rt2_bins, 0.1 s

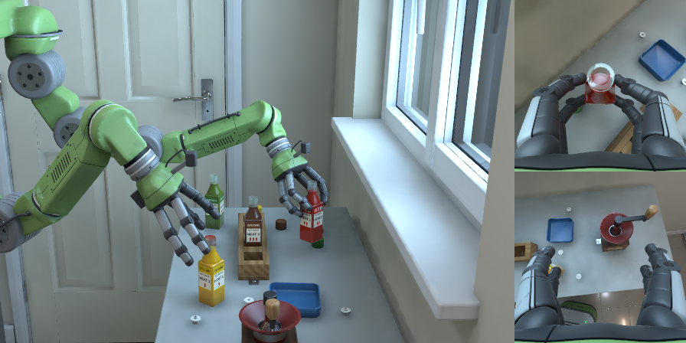R 639 -184 240, 60 12 -79, 20 -98 0, 126, tips 18 -74 147, 18 74 147, -18 74 147, -18 -74 147. L 760 258 138, 58 -33 -75, -50 -86 -1, 35, tips 18 25 145, 18 -26 145, -18 -26 146, -18 25 146. Base. Camera 1004 -1178 719, -24 92 -32, 97 26 1

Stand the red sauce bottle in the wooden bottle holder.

0 128 128 128 128 128 128 0 128 128 128 128 128 128 128 128 128 128 128 128 115 134 130 128 128 108 215 128 128 128 128 128 128 128 128 128 128 128 128 128 128 128
